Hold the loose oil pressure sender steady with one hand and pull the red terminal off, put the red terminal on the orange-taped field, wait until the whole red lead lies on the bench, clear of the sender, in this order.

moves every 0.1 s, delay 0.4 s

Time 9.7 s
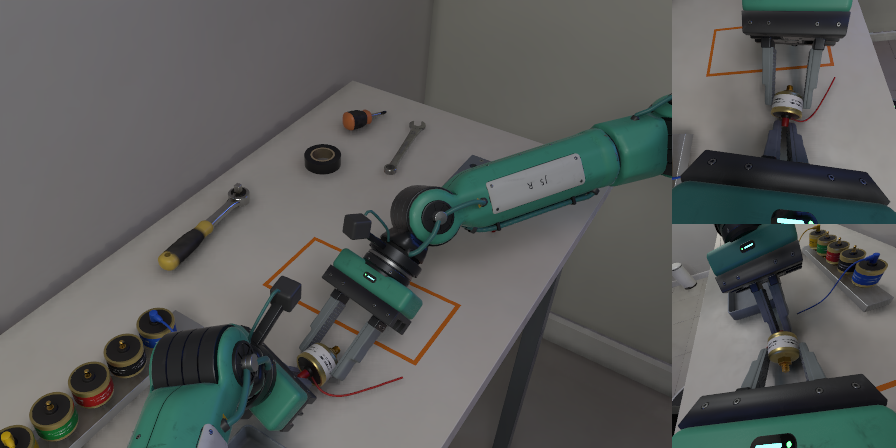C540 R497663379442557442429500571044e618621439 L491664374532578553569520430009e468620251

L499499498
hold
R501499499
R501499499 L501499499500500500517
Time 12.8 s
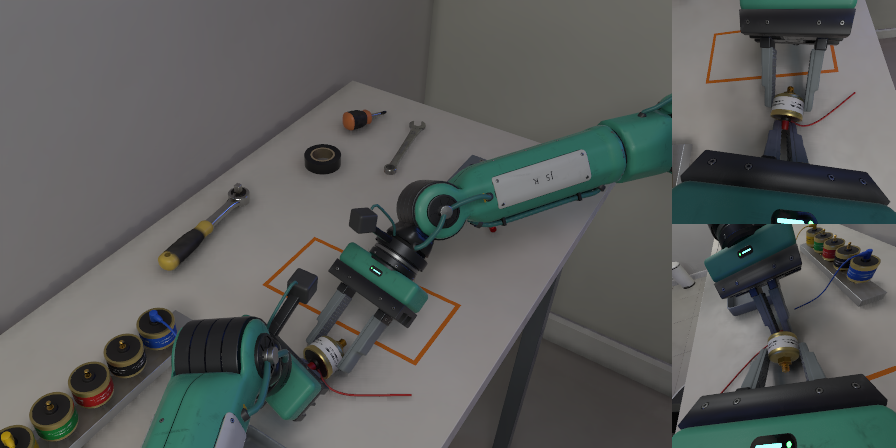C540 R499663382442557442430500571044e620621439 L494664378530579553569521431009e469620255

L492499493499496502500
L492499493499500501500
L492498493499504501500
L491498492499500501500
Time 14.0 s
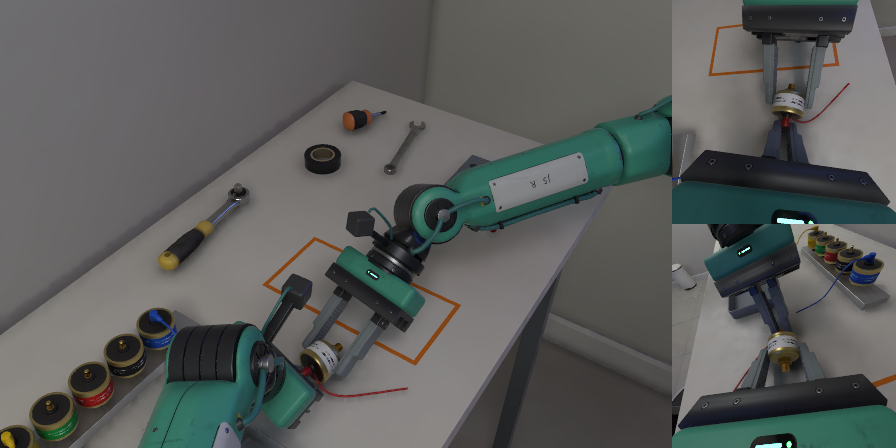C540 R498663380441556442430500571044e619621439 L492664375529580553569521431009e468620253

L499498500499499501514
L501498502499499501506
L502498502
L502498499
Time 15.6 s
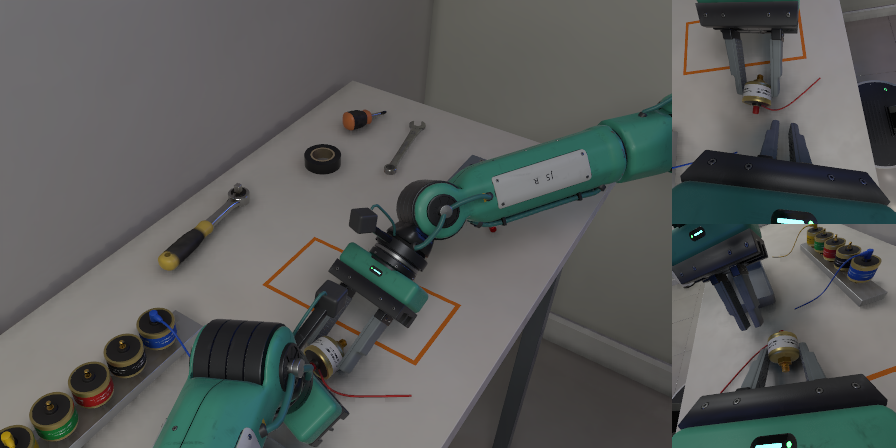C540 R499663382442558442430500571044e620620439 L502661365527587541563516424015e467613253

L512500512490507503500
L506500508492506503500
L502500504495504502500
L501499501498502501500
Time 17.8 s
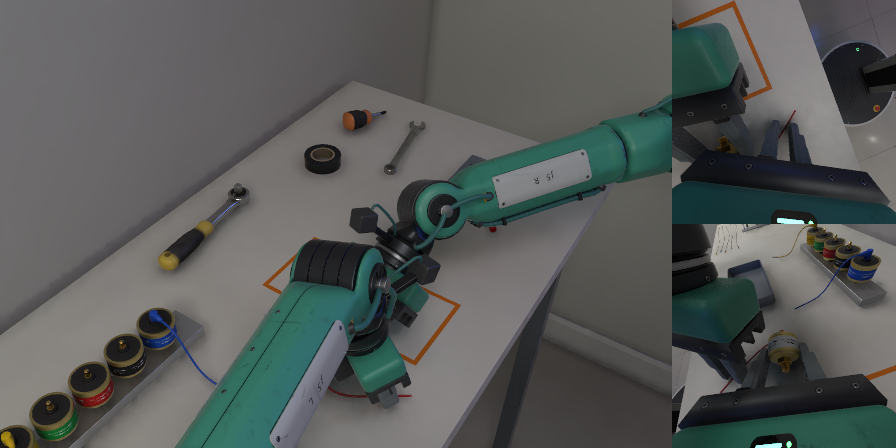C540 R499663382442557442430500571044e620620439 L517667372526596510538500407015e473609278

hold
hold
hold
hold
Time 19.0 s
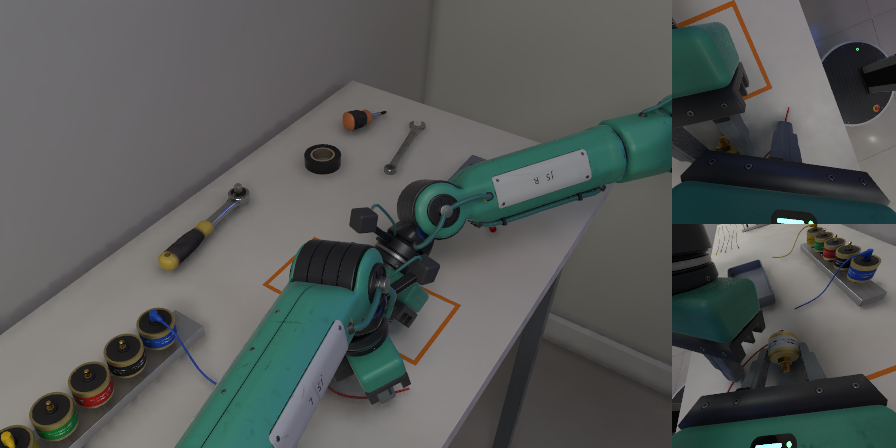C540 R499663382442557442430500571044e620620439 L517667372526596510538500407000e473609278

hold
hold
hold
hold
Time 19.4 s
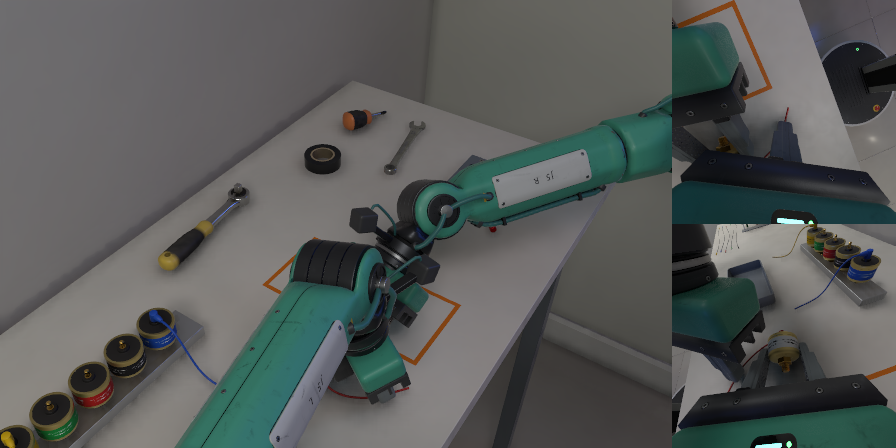C540 R499663382442557442430500571044e620620439 L517667372526596510538500407000e473609278

hold
hold
hold
hold
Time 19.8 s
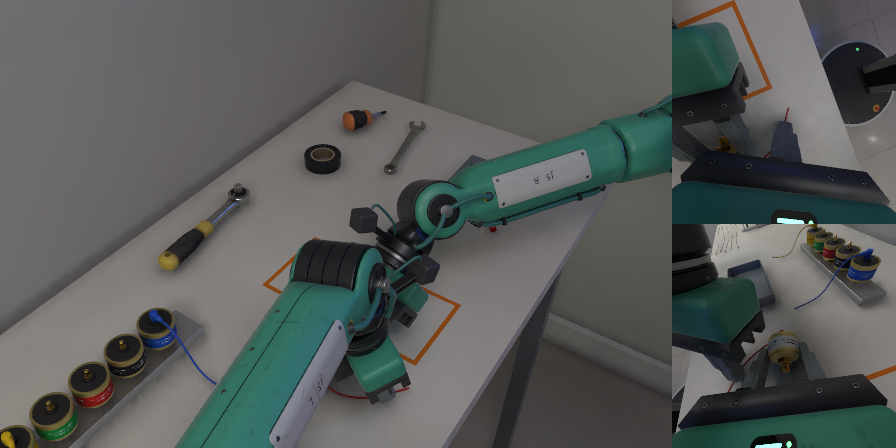C540 R499663382442557442430500571044e620620439 L517667372525596510538500407000e473609278

hold
hold
hold
hold
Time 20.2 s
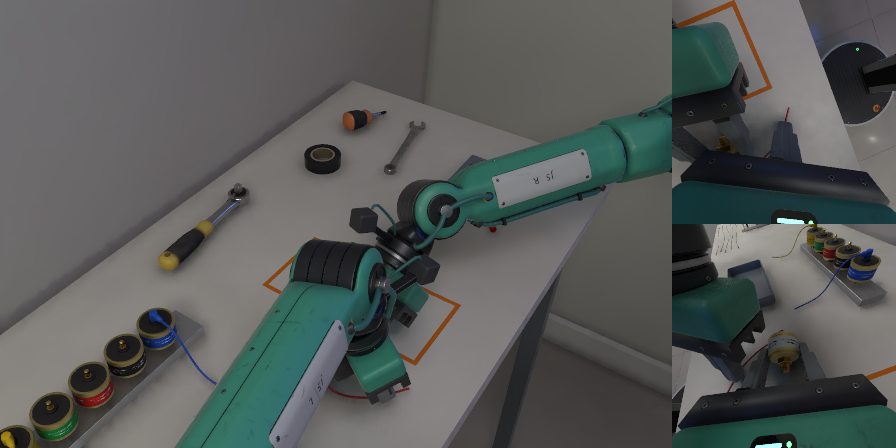C540 R499663382442557442430500571044e620620439 L517667372526596510538500407000e473609278

hold
hold
hold
hold
hold
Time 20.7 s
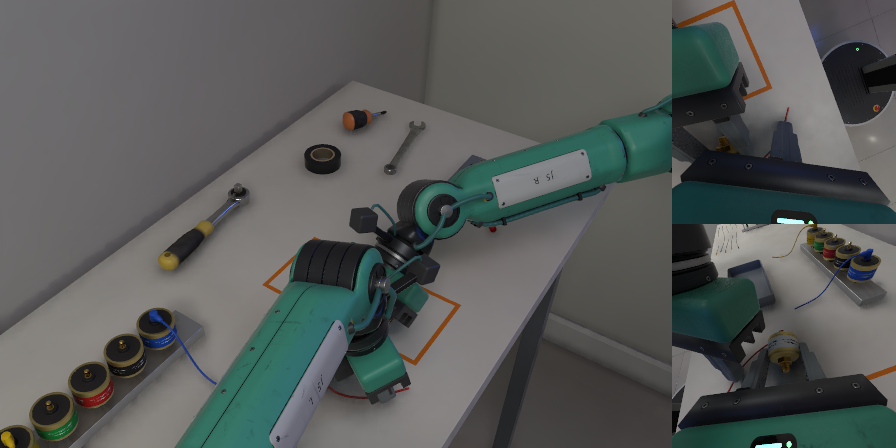C540 R499663382442557442430500571044e620620439 L517667372526596510538500407000e473609278

hold
hold
hold
hold
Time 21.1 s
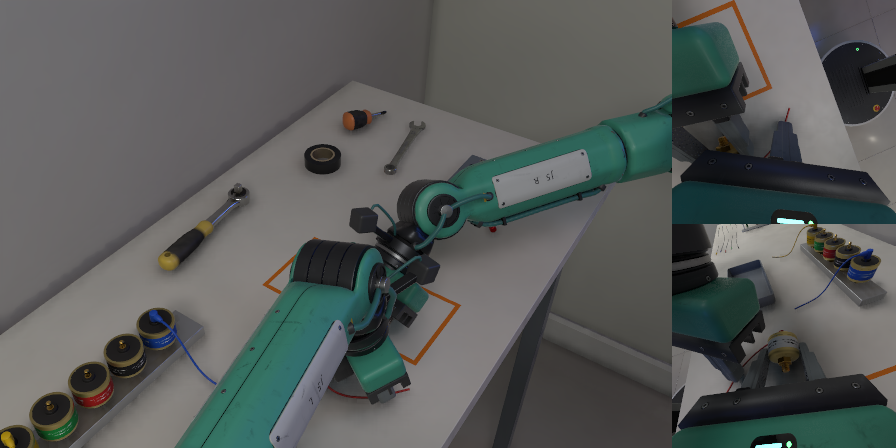C540 R499663382442558442430500571044e620620439 L517667372526596510538500407000e473609278

hold
hold
hold
hold
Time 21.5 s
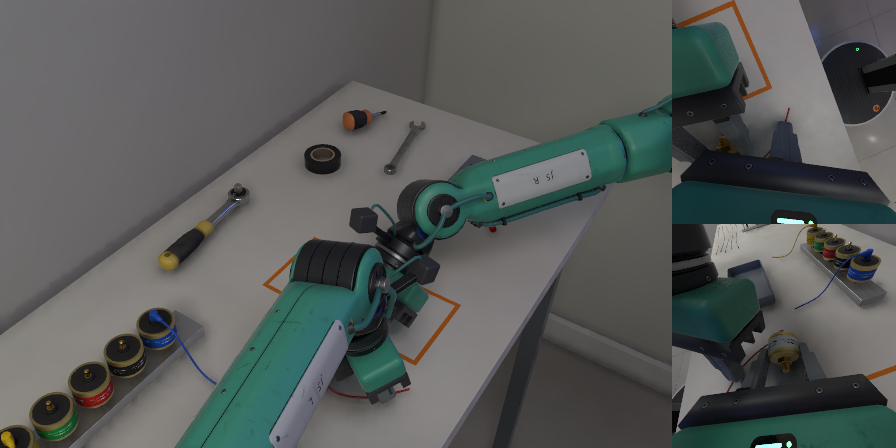C540 R499663382442557442430500571044e620620439 L517667372526596510538500407000e473609278

hold
hold
hold
hold
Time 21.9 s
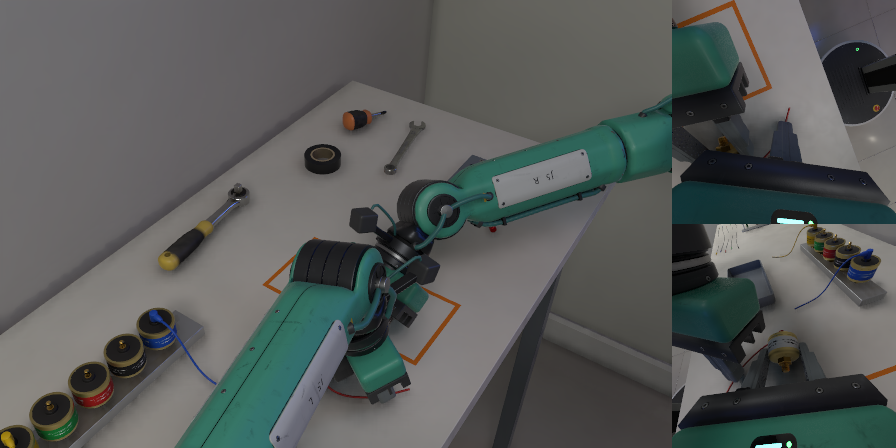C540 R499663382442558442430500571044e620620439 L517667372526596510538500407000e473609278

hold
hold
hold
hold
hold
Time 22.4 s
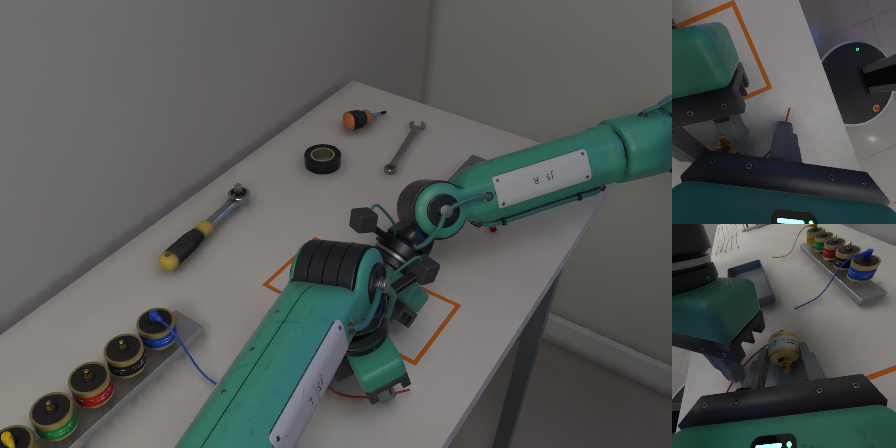C540 R499663382442557442430500571044e620620439 L517667372526596510538500407000e473609278

hold
hold
hold
hold
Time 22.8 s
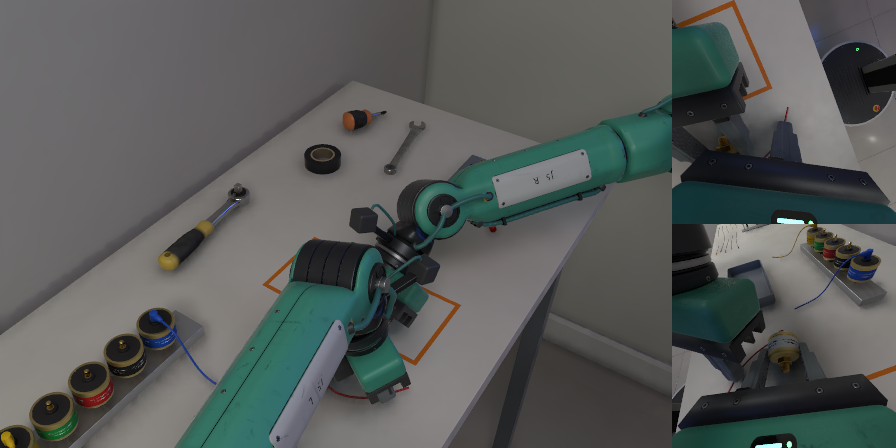C540 R499663382442557442430500571044e620620439 L517667372526596510538500407000e473609278

hold
hold
hold
hold
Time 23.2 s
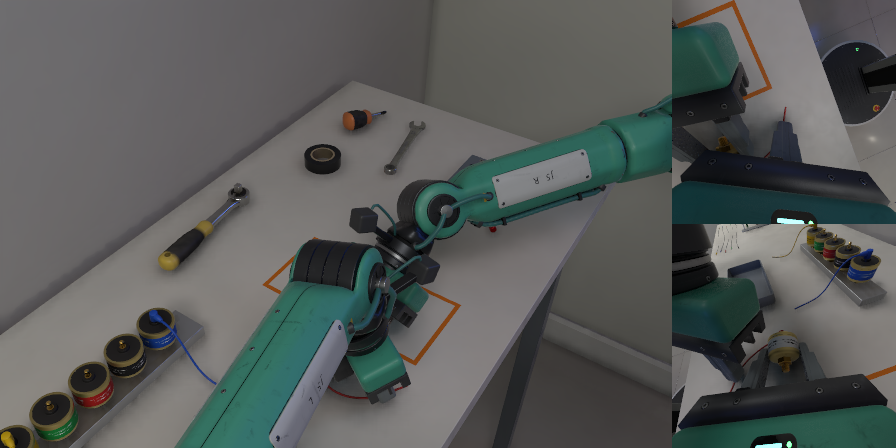C540 R499663382442557442430500571044e620620439 L517667372526596510538500407000e473609278

hold
hold
L500501498500505500500
L499500496500510500500
L499499492500512500500
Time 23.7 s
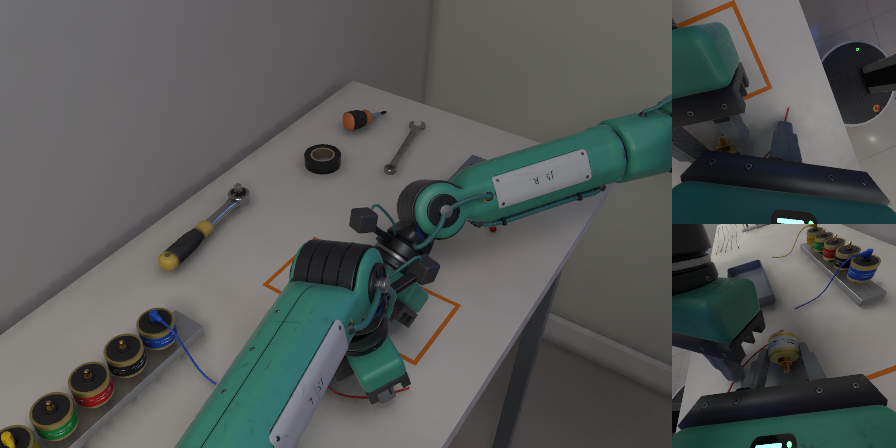C540 R499663382442557442430500571044e620620439 L517667372526596510538500407000e473609278

L499498488500512500500
L499496486500512500500
L500495486500512500500
L501495486500512500500
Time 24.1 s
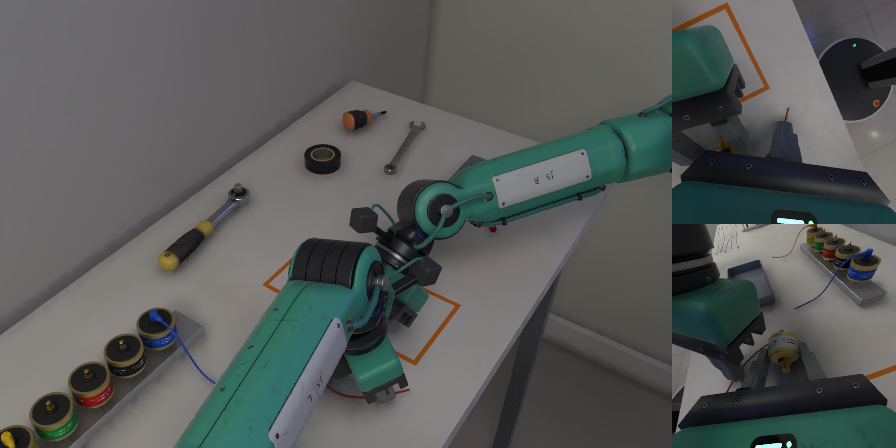C540 R499663382442557442430500571044e620620439 L517667372527596508529500404000e473609278

L502496486500512500500
L503497486500512500500
L505498486500511500500
L505499488499507499500
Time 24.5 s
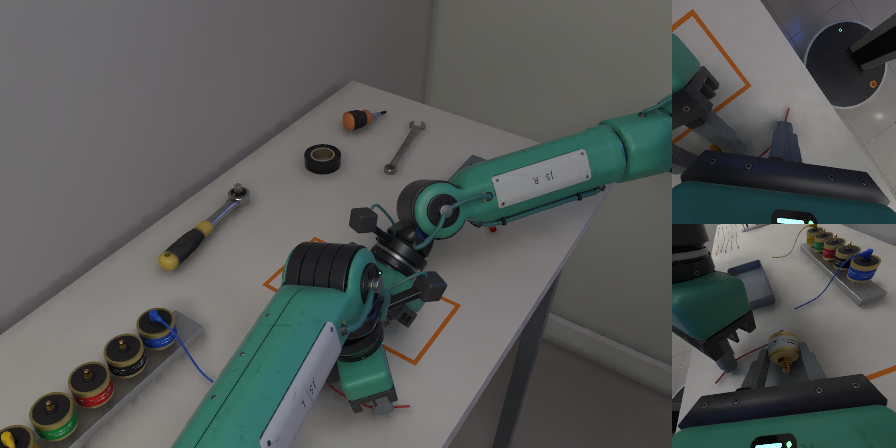C540 R499663382442557442430500571044e620620439 L516666366528596503511500401000e472609275

L505500492
L502499496
hold
hold
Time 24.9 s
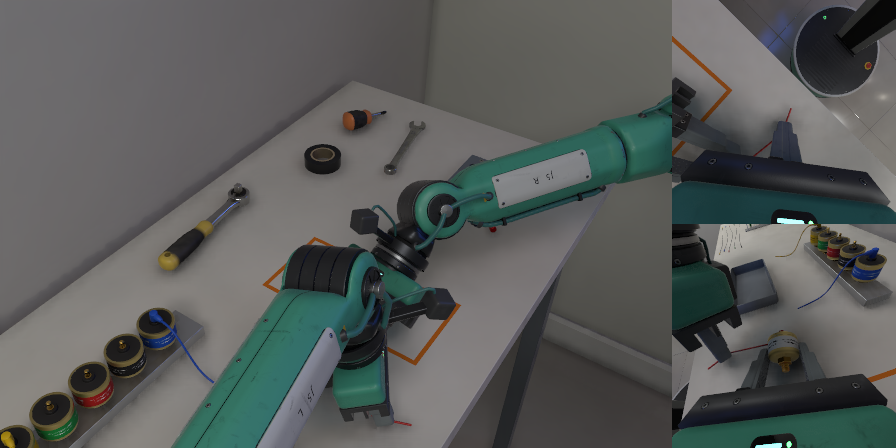C540 R500663381443557442429501570044e620621439 L517664361527596499494501400000e471608273

hold
hold
hold
hold
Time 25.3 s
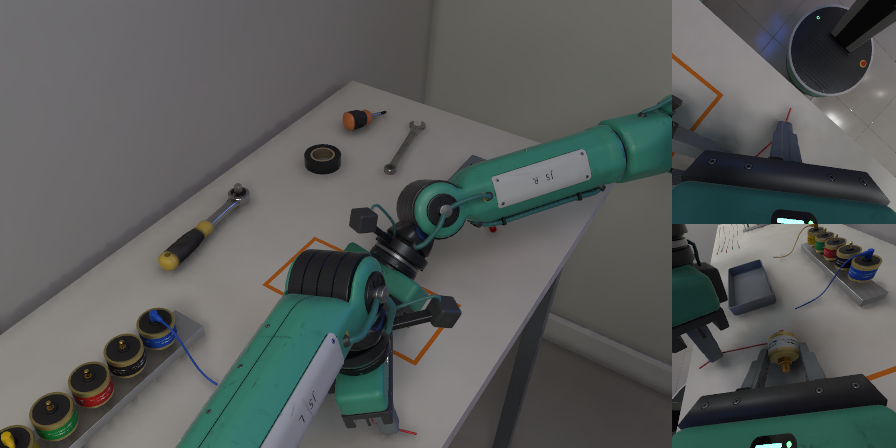C540 R499663382442557442429500571044e620621439 L517664360528596498494500400000e471608273

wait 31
L499502501
L497505502500500500514
hold
L499500500
hold
hold
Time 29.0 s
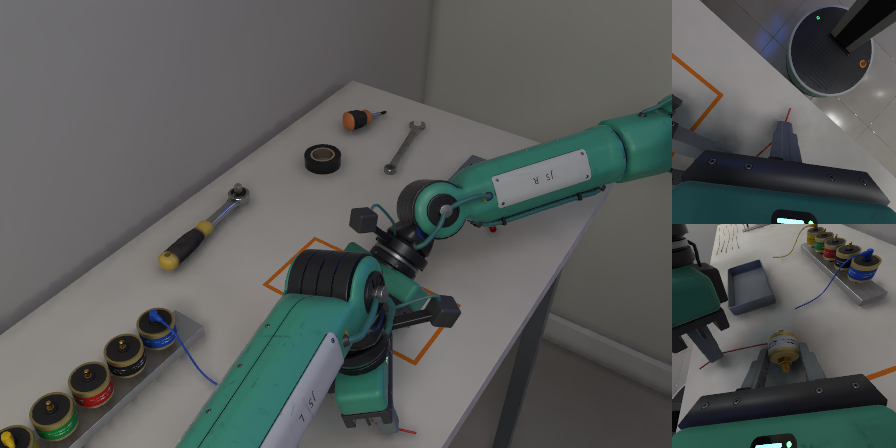C540 R499663382442557442430500571044e620620439 L517665360528596498494500400000e471609273

L500497499501497499500
L499493498503493497500
L495489497504488496500
L489487498504485495503
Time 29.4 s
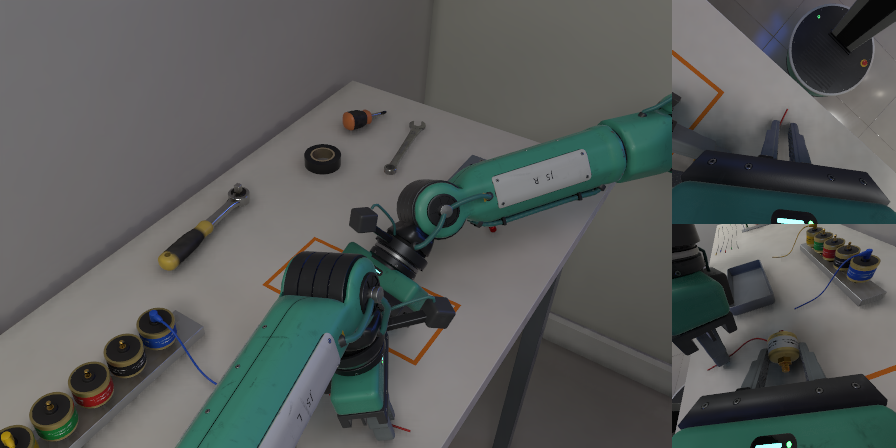C540 R499663382442557442430500571044e620620439 L516666361528596498494500400014e471609274

L483487499504485494500
L477488499504484494500
L473490501504484494500e495499478
L472493504504484494500e497501483
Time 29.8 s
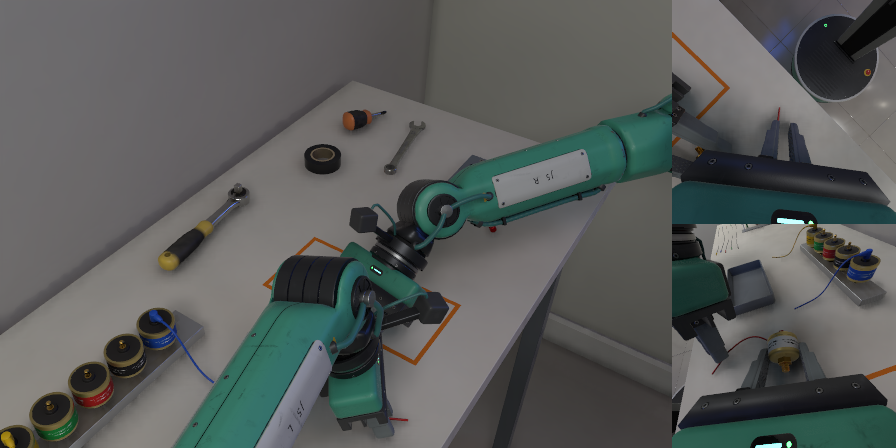C540 R499663382442557442430500571044e620620439 L515663361532595506507504400014e469610267

L472495509504484494500
L473497513504484495500
L477499517504484495500
L483500520505484495503
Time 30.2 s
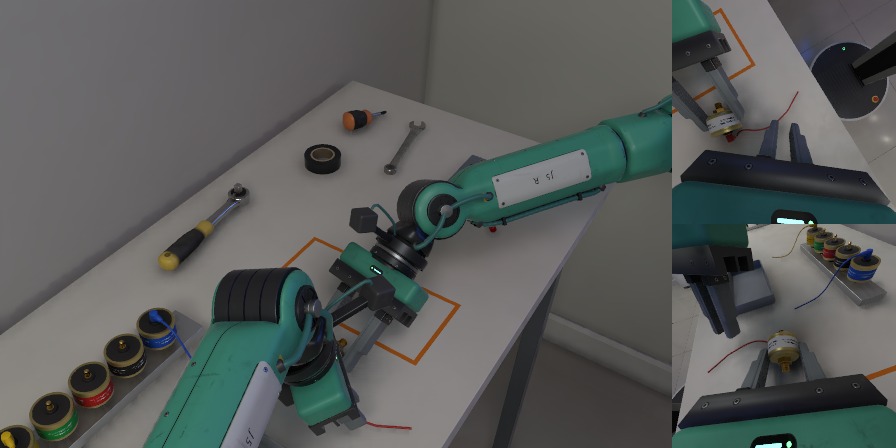C540 R499663382442557442430500571044e620621440 L504658361537591520531508405017e467610258

L492501519505485495500
L498500517504486495500
L502499512503489496500
L503499507502493498500
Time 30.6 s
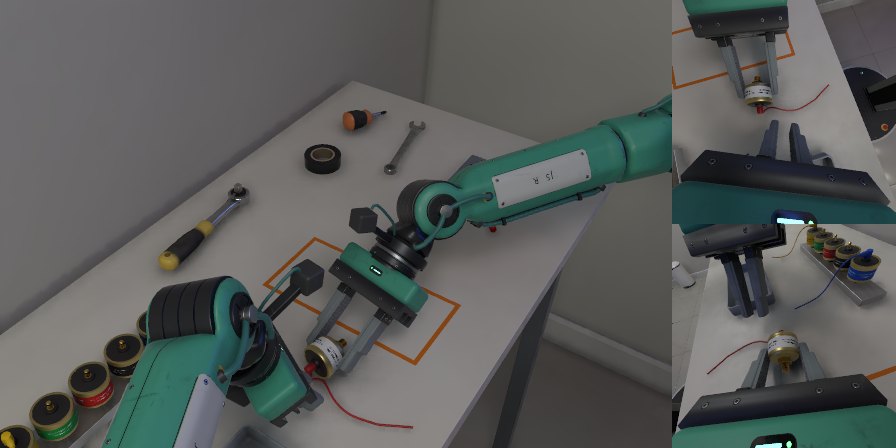C540 R499663382442557442430500571044e620620439 L494657367539586532551509415017e467612256

L502499502502496499500
L502499500
hold
hold
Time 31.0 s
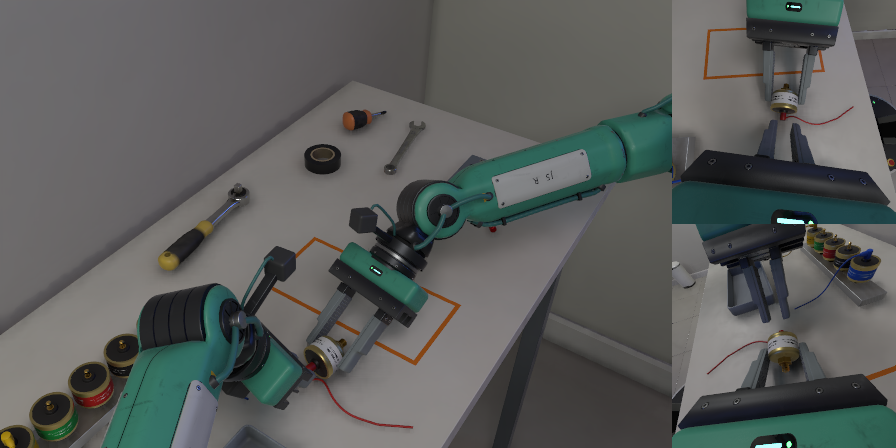C540 R499663382442557442430500571044e620620439 L492658375537581545569508428020e468615257

L502501500
L503503502
L504507503500501500500
L504509504
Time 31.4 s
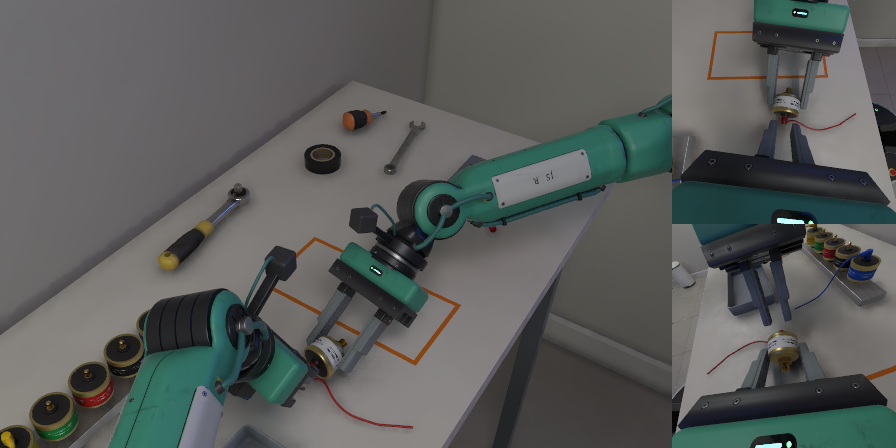C540 R499663382442557442430500571044e620620439 L492658375537580547571509430020e468616256

L503510503
L502509502
L501506501
L501503500
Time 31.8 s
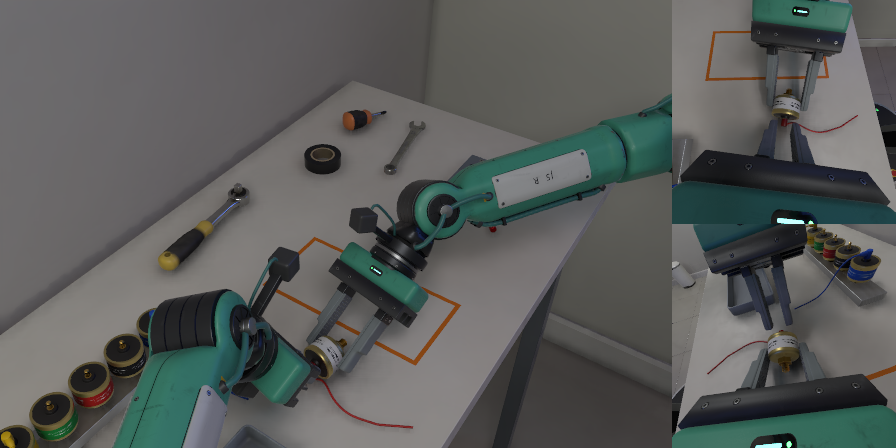C540 R499663382442557442430500571044e620620439 L493660376537580547570509429020e468617257

hold
hold
L501499499500500500480
hold
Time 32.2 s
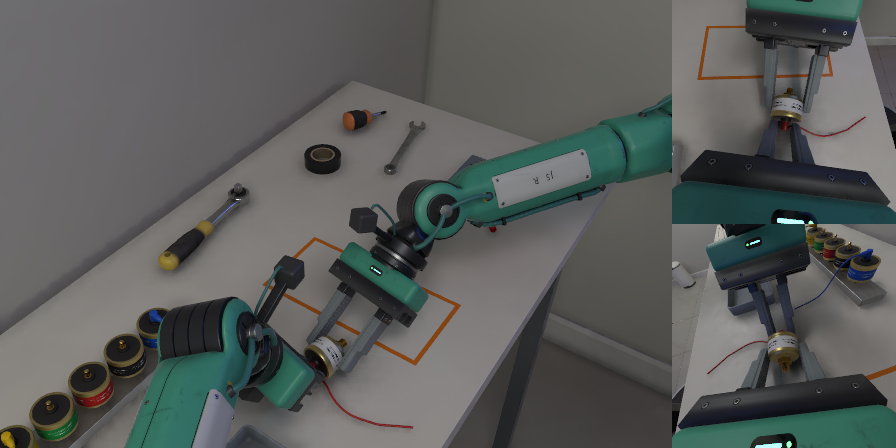C540 R499663382442557442430500571044e620620439 L494664378537580546570509429020e469619259

hold
hold
hold
hold
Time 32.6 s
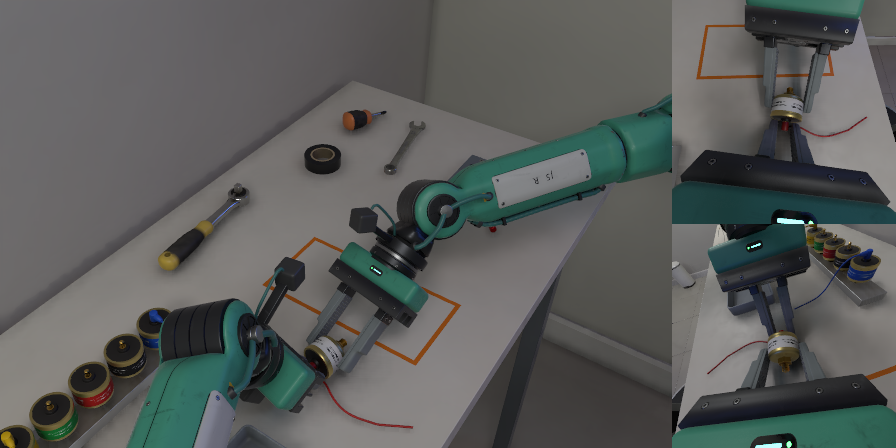C540 R499663382442558442430500571044e620620440 L494664378537581546570509429009e469619259

L500498498
L499498497
L497498496
L495499494
L493498492
L491498490
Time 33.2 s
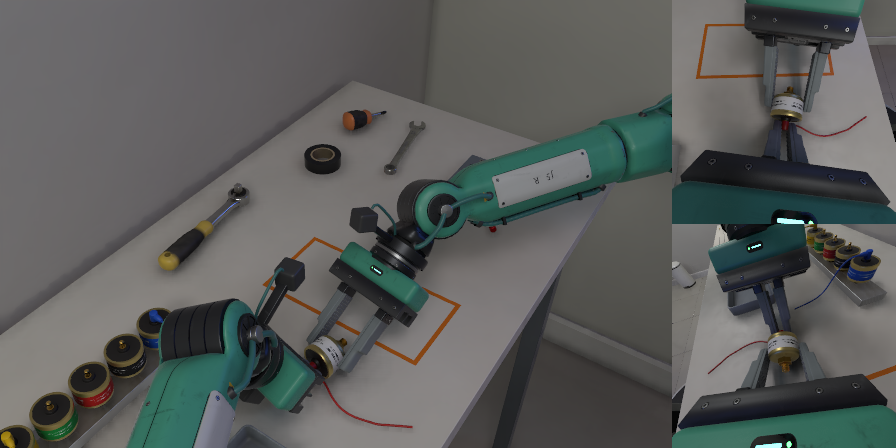C540 R499663382442557442430500571044e620620439 L494664378537581546570509429009e469619259

L490498490
L490498491
hold
hold
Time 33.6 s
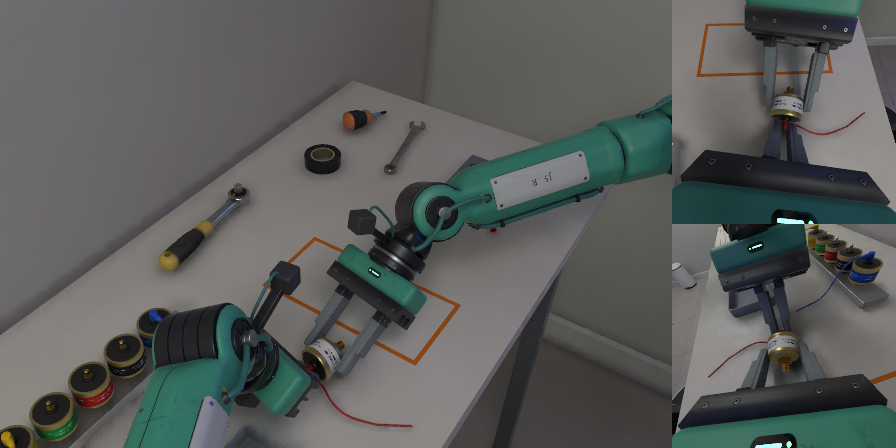C540 R498662380442556442429500571044e619621439 L493664376538580547570509429009e469619257

hold
R500499499500500500518 L501497498
L501494497499500501500
L502489496
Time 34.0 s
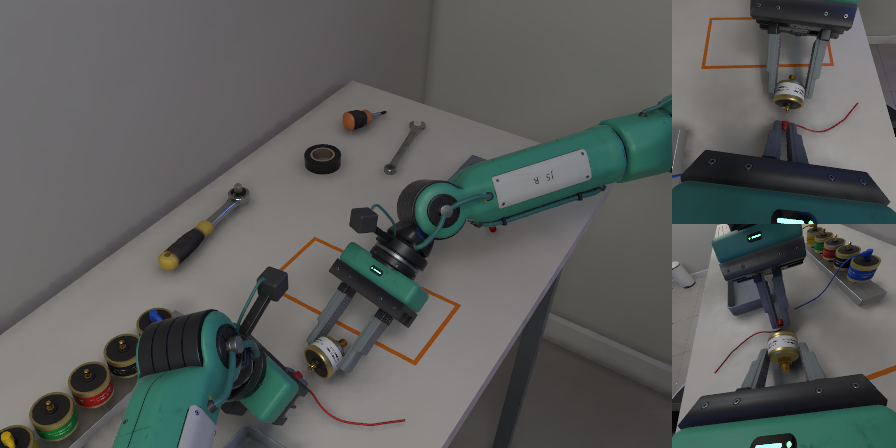C540 R499663382442557442430500571044e620620439 L490664374537580547570509429009e468619255

R501498499 L504484496498500500500
R504495502 L507478495497500500500
R507491506 L512474496496501501500
R513486512 L520474501496501502500
